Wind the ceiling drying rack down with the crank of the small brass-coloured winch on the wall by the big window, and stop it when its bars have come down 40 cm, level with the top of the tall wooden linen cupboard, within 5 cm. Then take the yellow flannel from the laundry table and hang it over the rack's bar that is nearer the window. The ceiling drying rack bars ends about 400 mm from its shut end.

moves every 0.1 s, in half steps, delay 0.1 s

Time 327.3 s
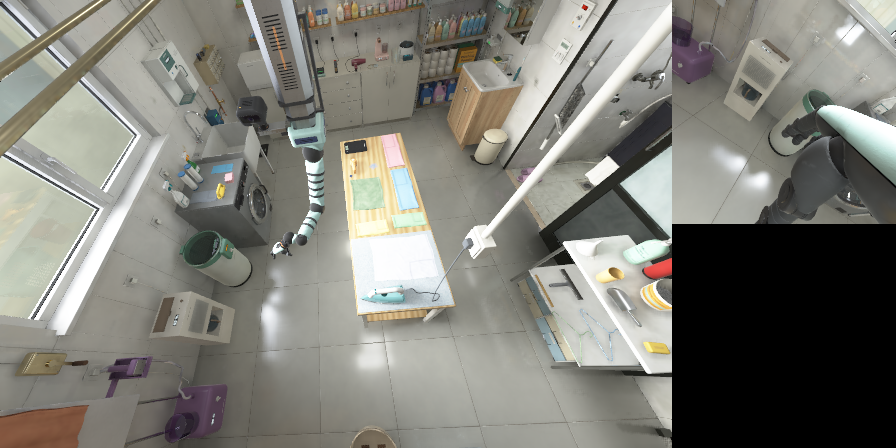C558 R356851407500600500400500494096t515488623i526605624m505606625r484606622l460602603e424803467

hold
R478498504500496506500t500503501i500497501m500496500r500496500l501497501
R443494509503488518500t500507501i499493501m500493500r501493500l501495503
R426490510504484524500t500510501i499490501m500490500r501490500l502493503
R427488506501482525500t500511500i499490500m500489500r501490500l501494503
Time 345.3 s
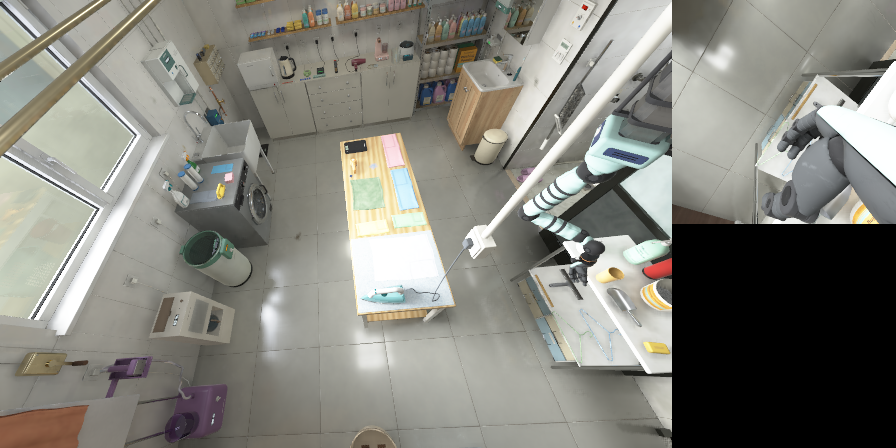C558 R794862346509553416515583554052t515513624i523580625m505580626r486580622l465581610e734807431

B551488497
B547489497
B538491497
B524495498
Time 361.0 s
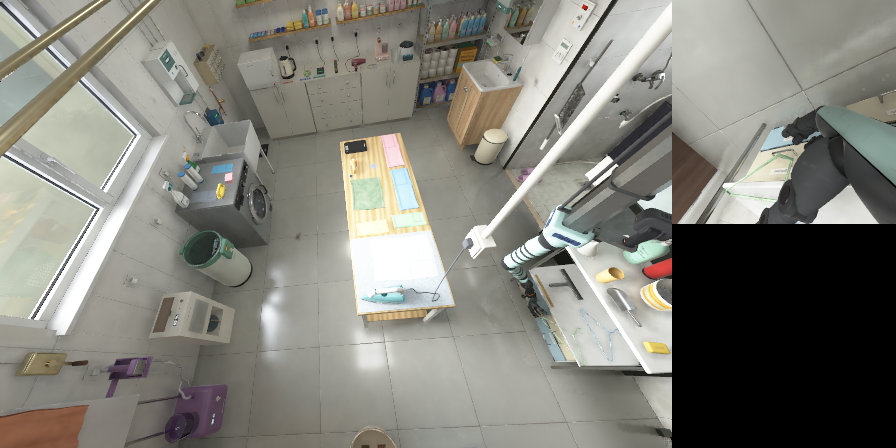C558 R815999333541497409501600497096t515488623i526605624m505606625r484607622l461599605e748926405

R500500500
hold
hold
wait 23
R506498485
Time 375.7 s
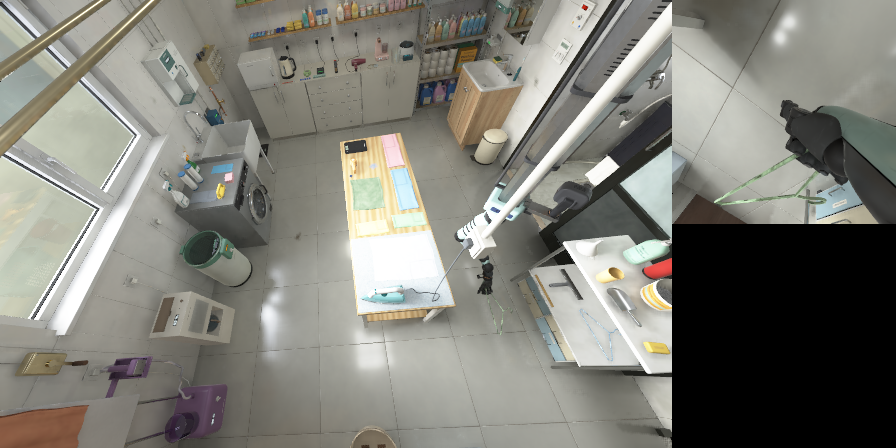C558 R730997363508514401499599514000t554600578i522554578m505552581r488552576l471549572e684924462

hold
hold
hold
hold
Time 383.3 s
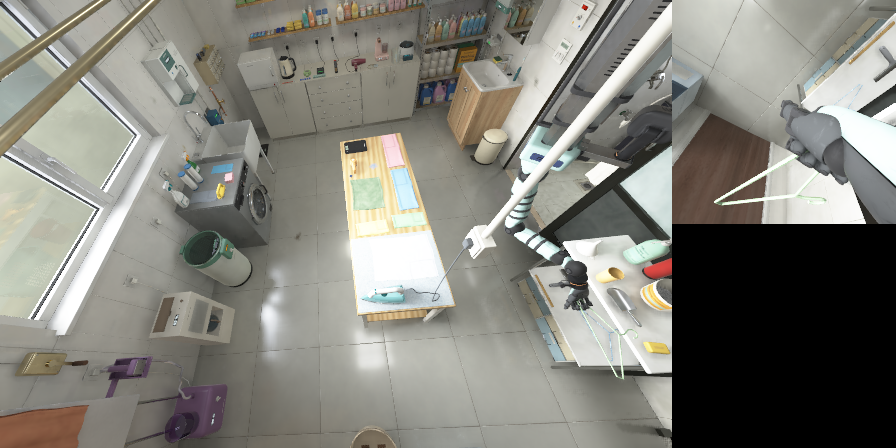C558 R758835301516511402523596514000t554600578i522553578m505552581r488552576l471549571e716824419

R480422455495500503500
R475422455493500502500
R474422459493500502500
R470420460493500504500
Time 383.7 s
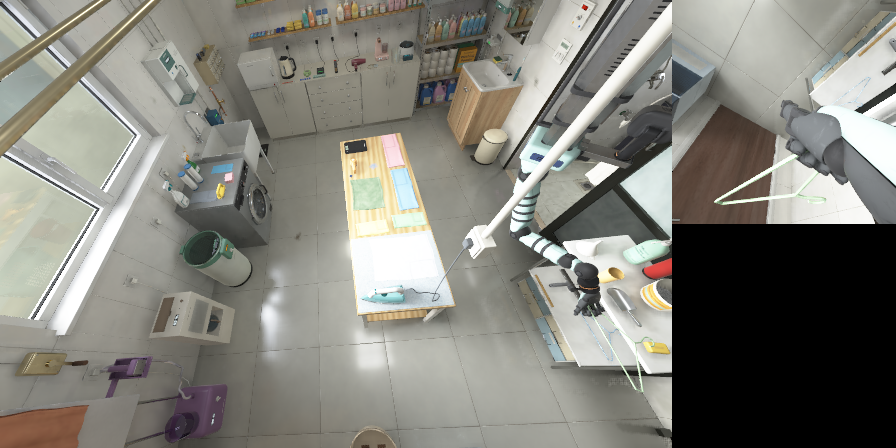C558 R753817291516507401522597510000t554600578i522553578m505552581r488552576l471549571e717820409

R467420463494500507500
R465426469495500505500
R478454481
R491486493
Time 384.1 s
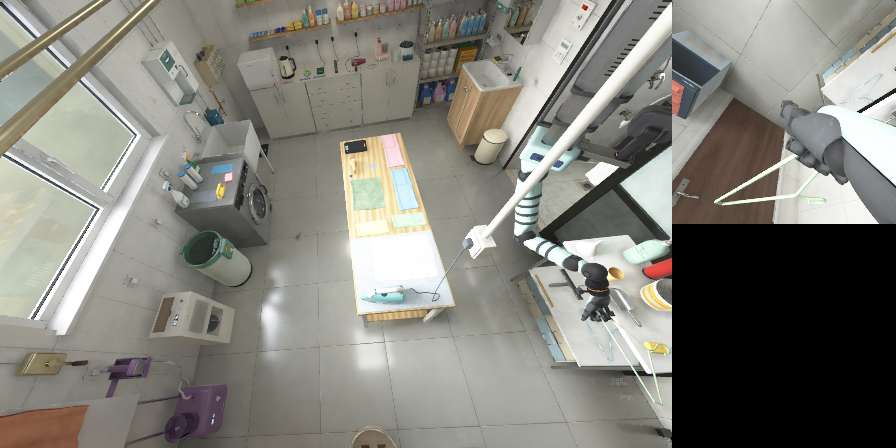C558 R746803284515504401518598507000t554600578i522553578m505552581r488552576l471549571e716816400

R502500501499500502500
hold
hold
hold
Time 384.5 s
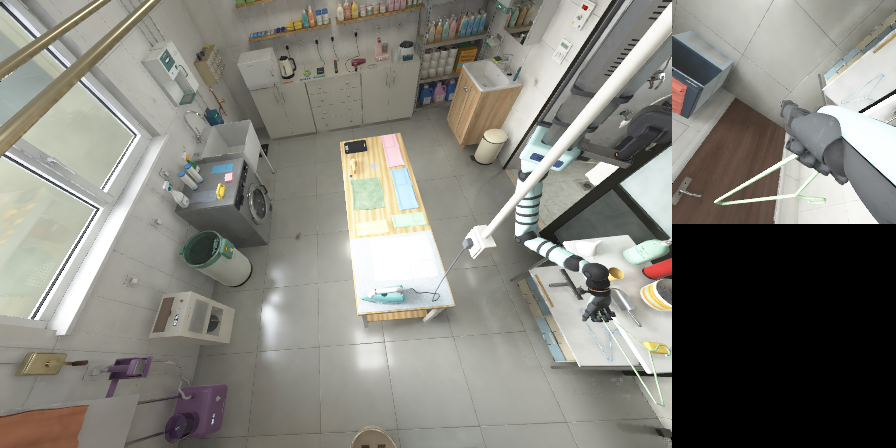C558 R747803285515504401518598507000t554600578i522553578m505552581r488552576l471549571e717816400

hold
B499502504
B496505512
B492508521
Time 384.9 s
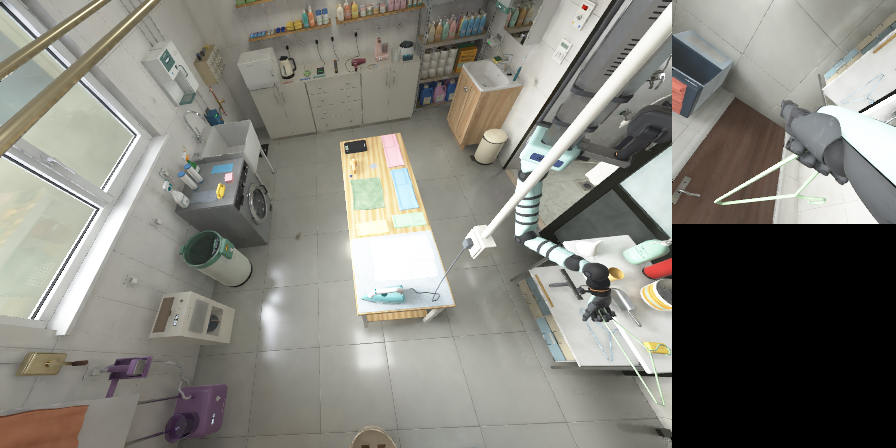C558 R749802286517504402518598507000t554600578i522553578m505552581r488552576l471549571e718816401

R499500502 B488512529
B485515536
B483517544
B480520551
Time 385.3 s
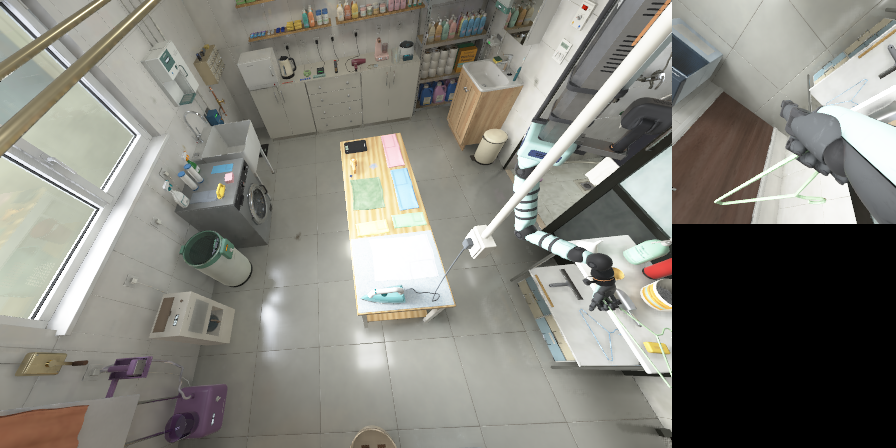C558 R768802304529504405516598509000t554600578i522553578m505552581r488552576l471549571e722816412

B477523557
B475525563
B473526568
B470527572
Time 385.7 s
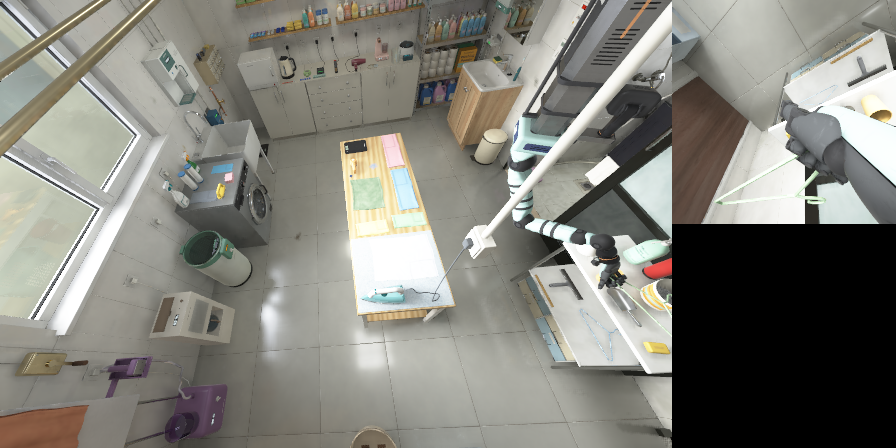C558 R790802331545504411515598512000t554600578i522553578m505552581r488552576l471549571e726816432

B469529575
B468530578
Rm500500499l500500499 B467530580
Ri500500499 B467530580
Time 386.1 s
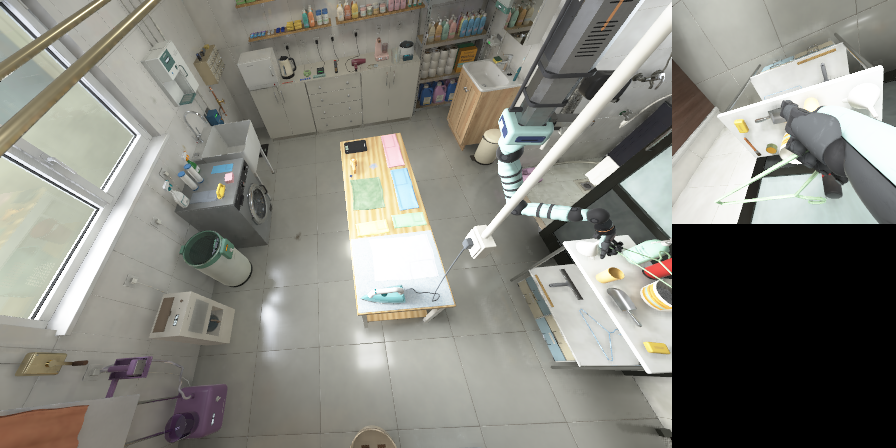C558 R811802375565504424511598515000t554600578i522553578m505552581r488552576l471549570e725816457

Rr500500499 B467531580
B468530579
B469529577
Ri500500499 B470529575
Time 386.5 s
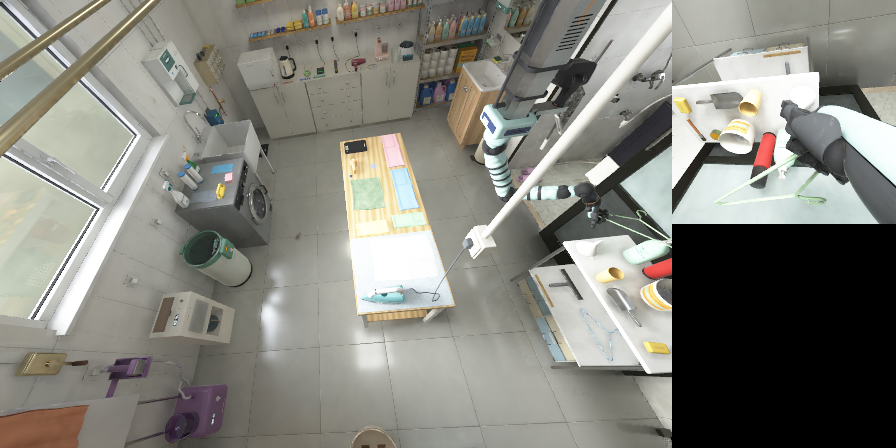C558 R821802422582504443507598517000t554600578i522554577m505552580r488552576l471549570e718816481

B471528571
B473526566
B475523561
B478521556
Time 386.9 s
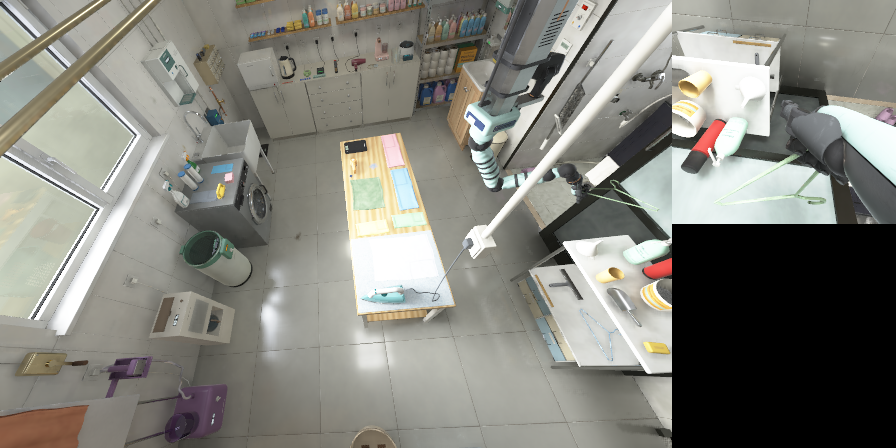C558 R821803464592504461504598518000t554600578i522554576m505552580r488552576l471549570e707816500

B481519549
B484517542
B486514534
B489511526
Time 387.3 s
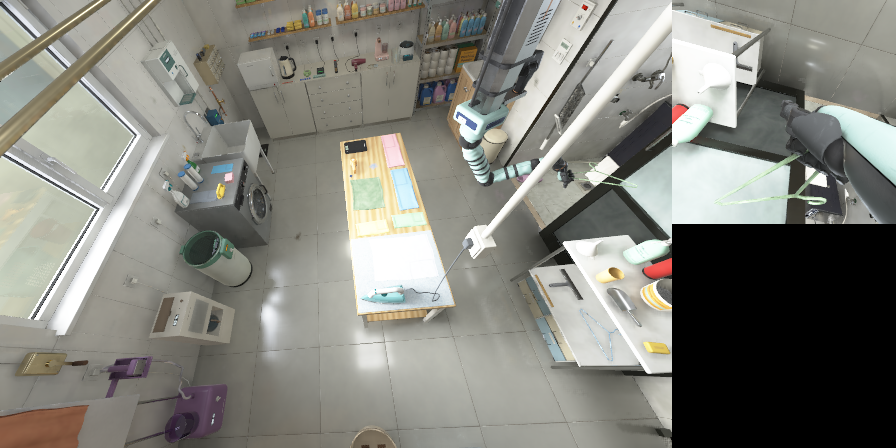C558 R816803491596504474501598519000t554600578i522554576m505552580r488552576l471549570e699816511

B493507518
B497504510
B499502505
Rt501500500 B500502506
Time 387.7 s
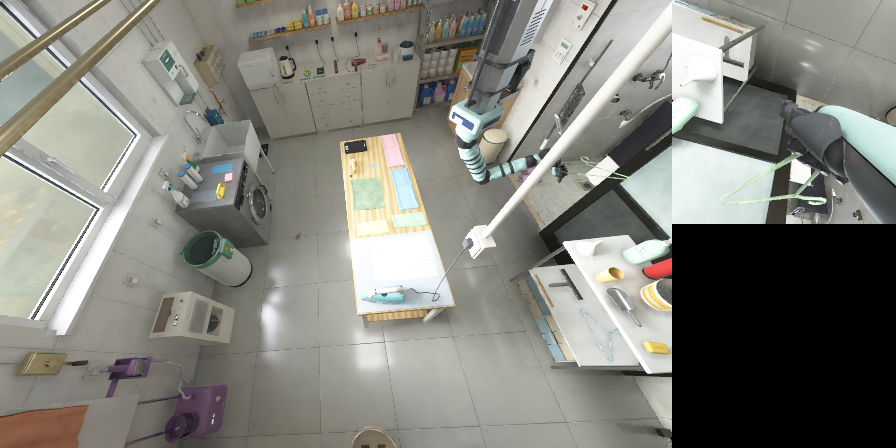C558 R814802498597504477500598519000t554600578i522554576m505552580r488552576l471549570e696816514

B499504511
B499506518
B498509525
B498511531
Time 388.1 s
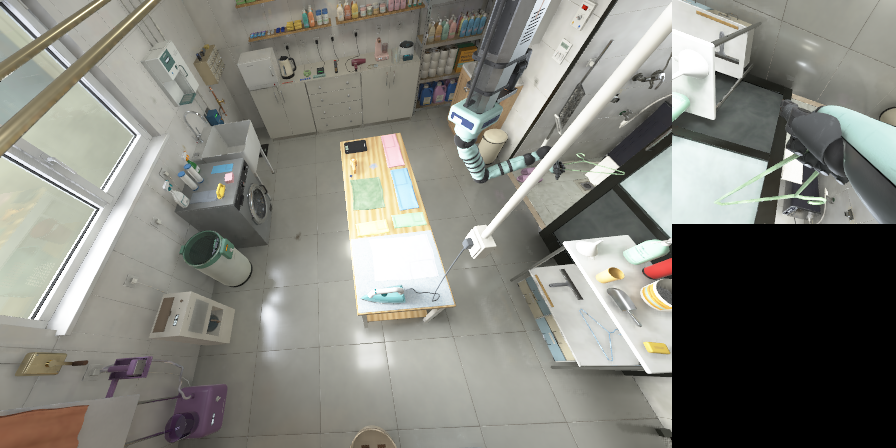C558 R813802509598504483500598519000t555600578i522554576m505552580r488552576l471549570e694816519

B497514537
B497516543
B497517548
B496519553
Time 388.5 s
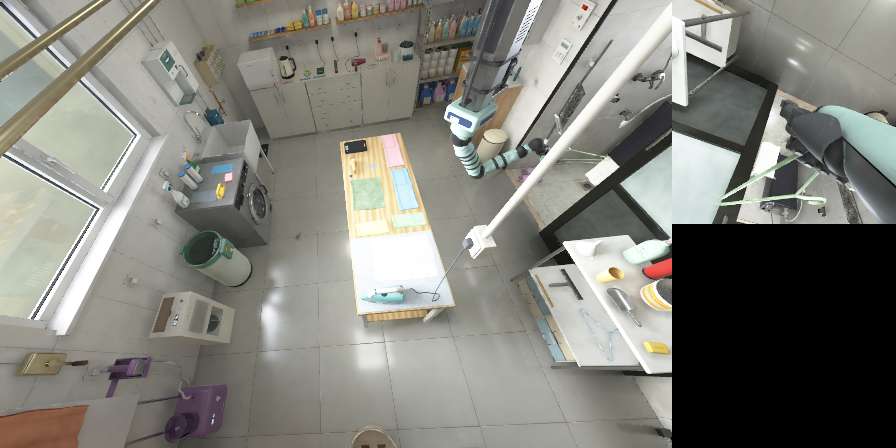C558 R808802536600504495497598519000t555600578i522554576m505552580r488552576l471549570e689816530

B496521558
B495522563
B495524567
B495525570
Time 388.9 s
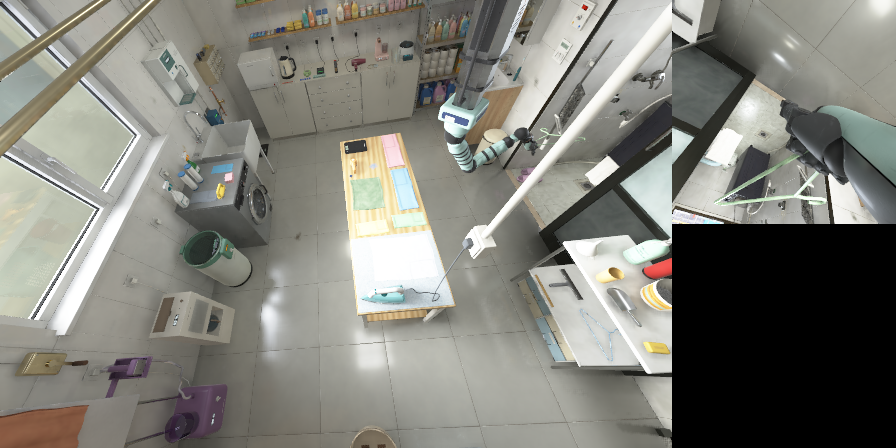C558 R795802574599504515494598518000t555600578i522554576m505552580r488552576l471549570e679816545

B494526574
B494527576
B494528579
B494529580
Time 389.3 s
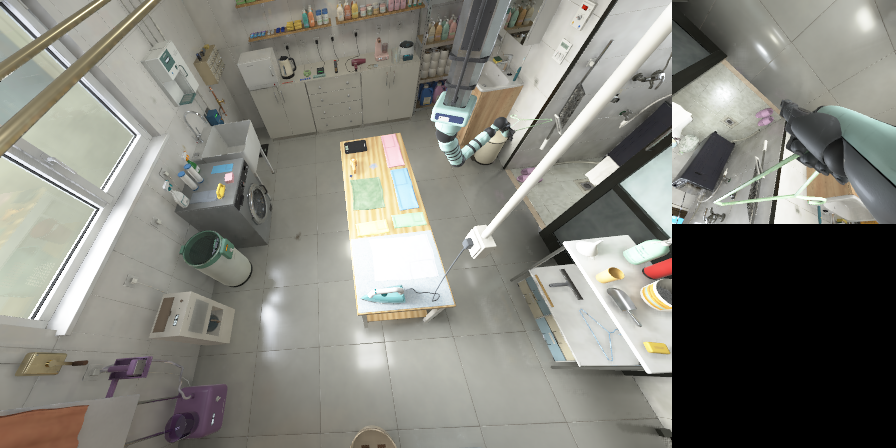C558 R769802616593504537490598516000t555600578i522554576m505552580r488552576l471549570e663816561

B493529582
B493529582
B493529582
B493529583
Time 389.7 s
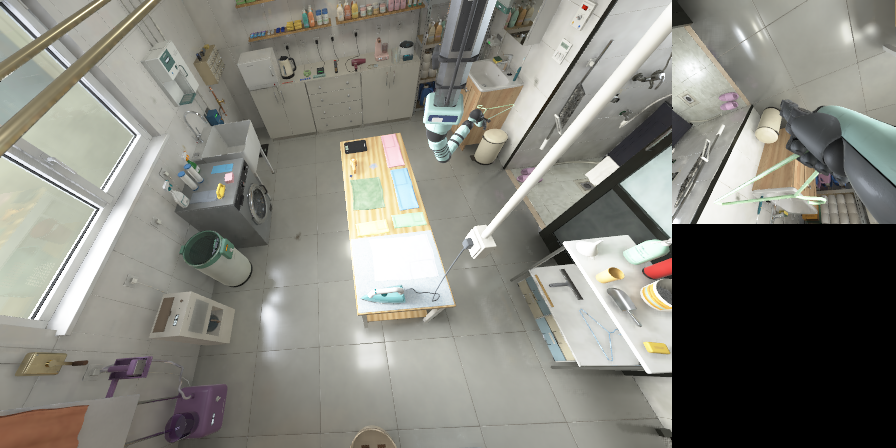C558 R725802657578504562486598512000t555600578i522554576m505552580r488552576l471549570e642816573

B494529582
B494529580
B494528579
B494527577
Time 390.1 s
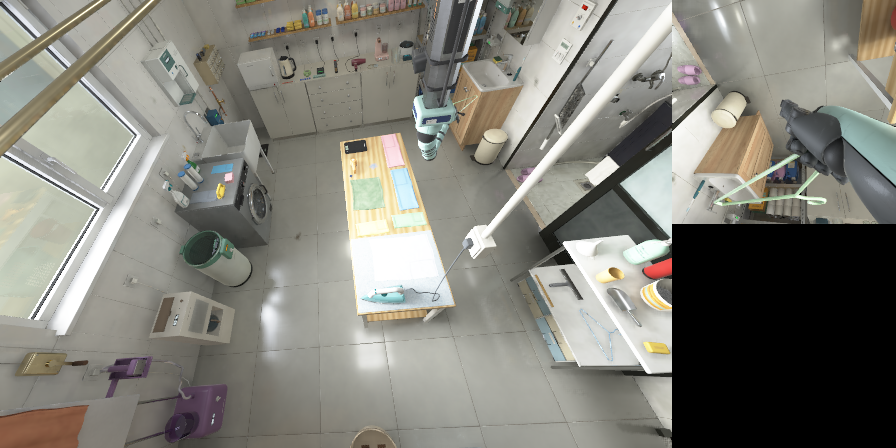C558 R685802679563504578483598509000t555600578i522554576m505552580r488552576l471549570e619816579

B494526573
B494525570
B495524567
B496522562
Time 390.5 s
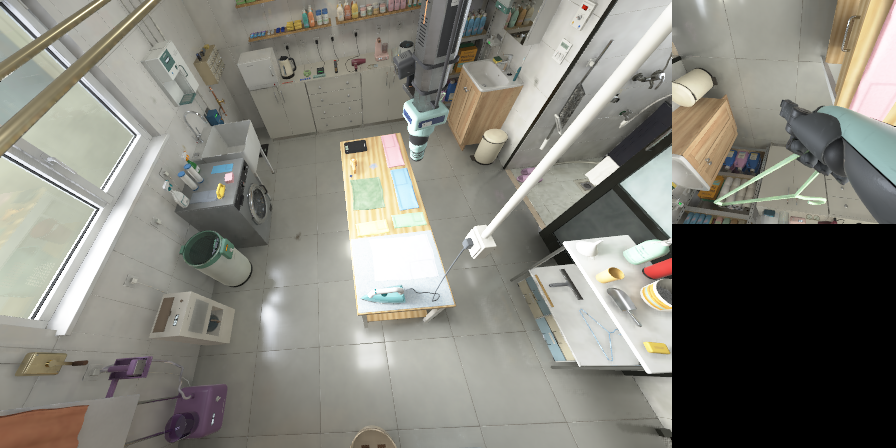C558 R641803691544504590482598505000t555600578i522554576m505552580r488552576l471549570e598816580

B496520558
Rt500499500 B496519553
B496517548
B497515542
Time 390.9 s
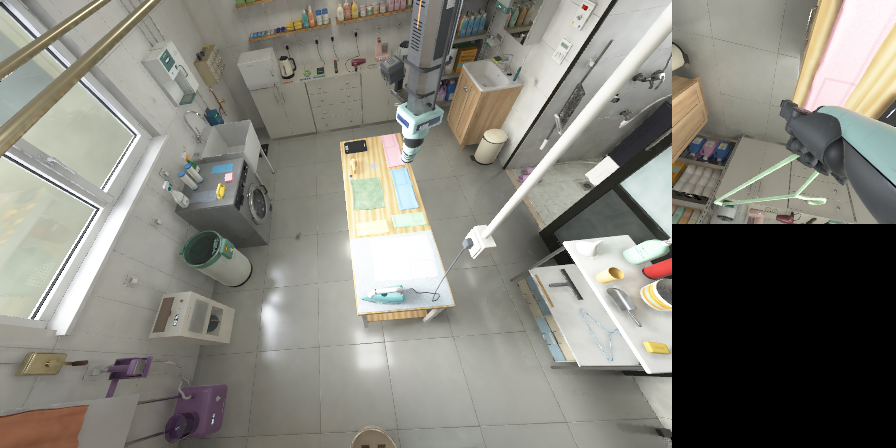C558 R606802694529504596481598502000t554600578i522554576m505552580r488552576l471549570e583816577

B498513536
B498511530
B499509525
B499507518
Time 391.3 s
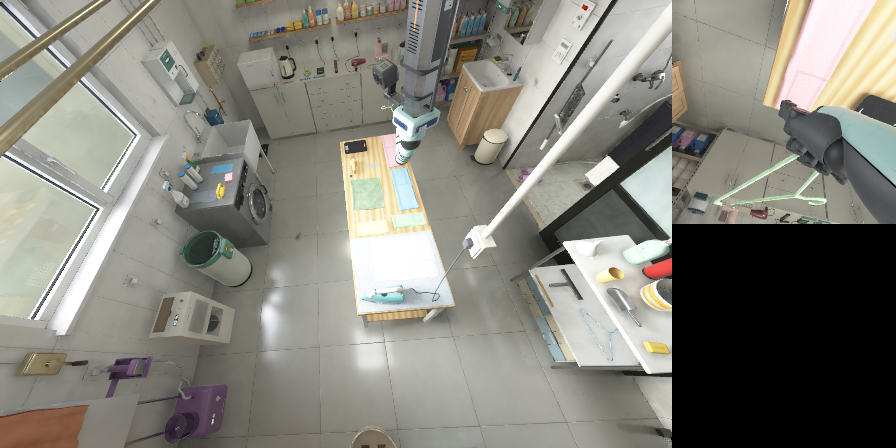C558 R585803693519504598481598500000t555599578i522554576m505552580r488552576l471549570e574816575

B499504512
hold
B502502504
B506505510
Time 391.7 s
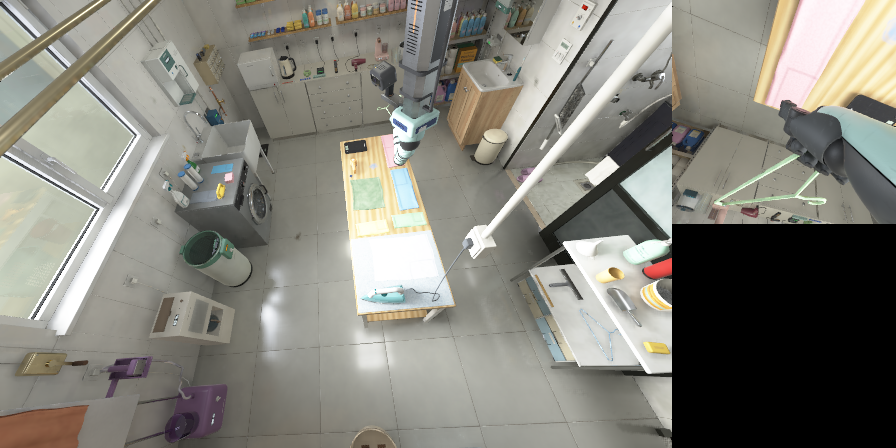C558 R580802693517504599481598499000t555599578i522554576m505552580r488552576l471549570e571816574

B511509520
B516513530
B520517538
B524520546
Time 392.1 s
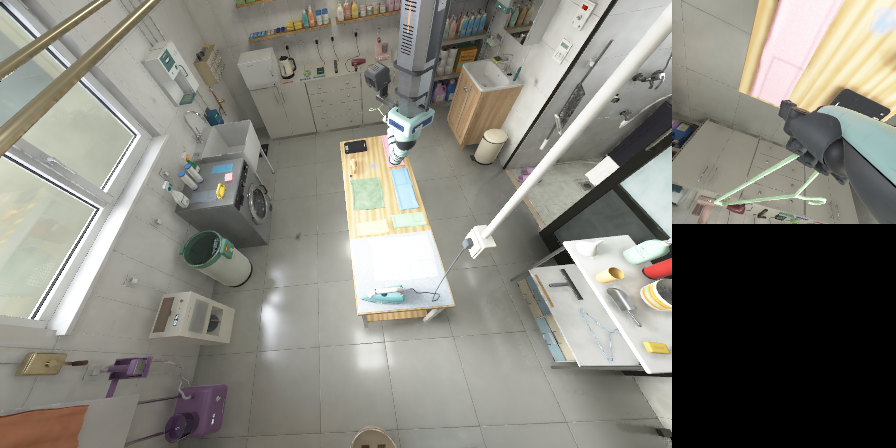C558 R558802696508504600481598498000t555599578i522554576m505552580r488552576l471549570e559816576

B528523553
B531527559
B534530565
B536532570
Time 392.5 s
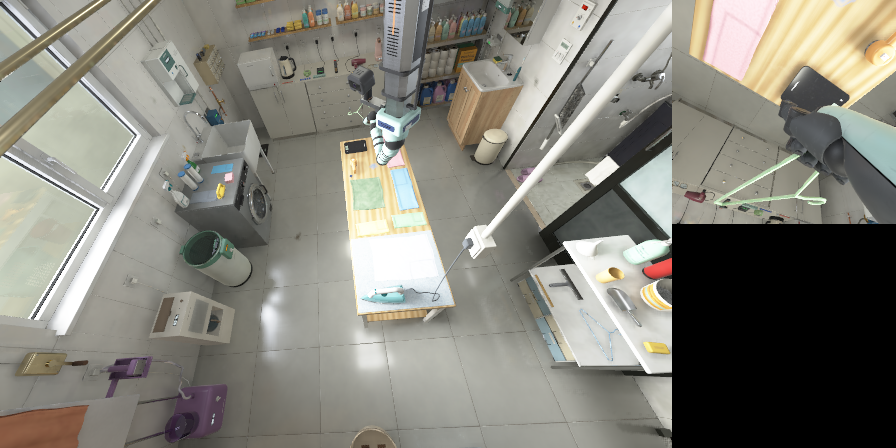C558 R510802695490504599482598494000t555599578i522554576m505552580r488552576l471549570e533816578

B538533574
B540535577
B540536578
B540537579
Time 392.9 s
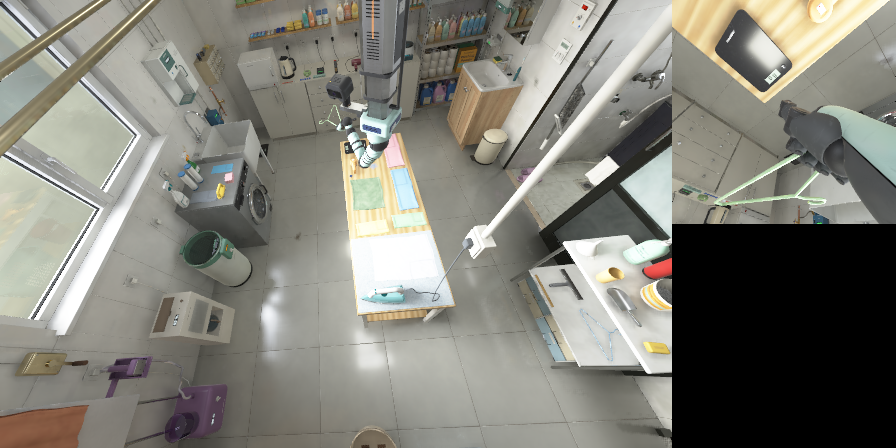C558 R449802681467504594484598490000t555599578i522554576m505552580r488552576l471549570e498816573

B540537579
B540535578
B539534576
Rt499501500 B537533572
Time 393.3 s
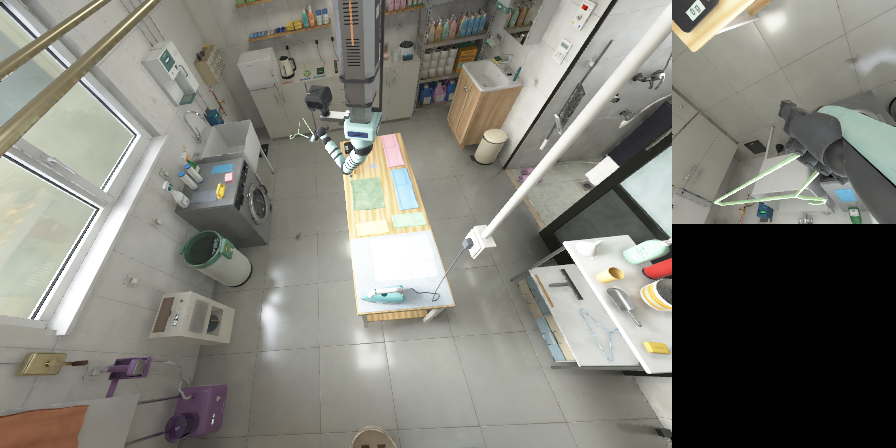C558 R391802652445504584487598487000t555599578i522554576m505552580r488552576l471549570e466816559

B535531567
B532528562
B529525556
B526522549
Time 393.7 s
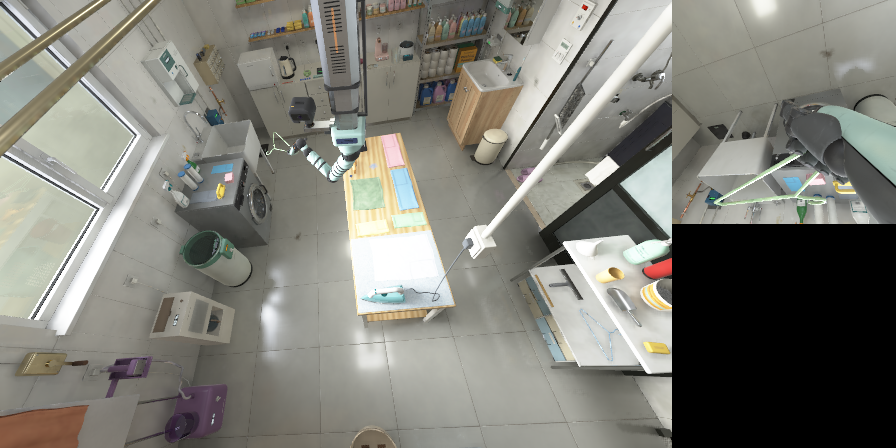C558 R351802619430504572489598484000t554600578i522554576m505552580r488552576l471549570e442816542

B522519542
B518515534
B513511525
B509506516
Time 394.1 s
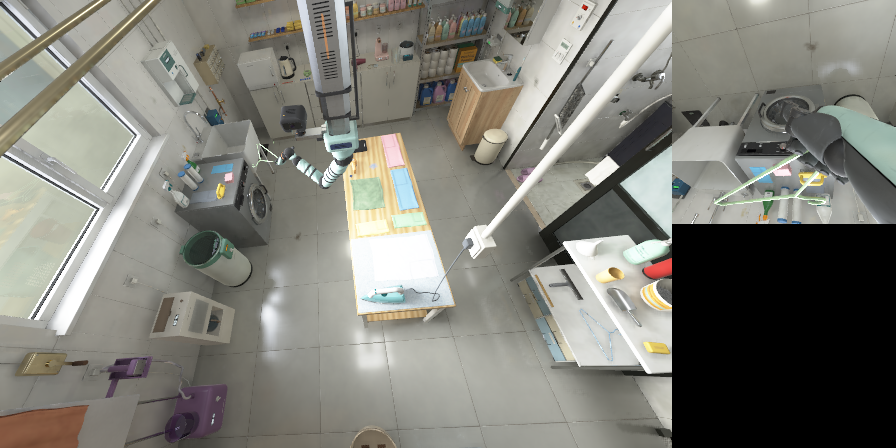C558 R332802597423504563491598483000t554600578i522554576m505552580r488552576l471549570e431816531

B504503508
hold
hold
hold
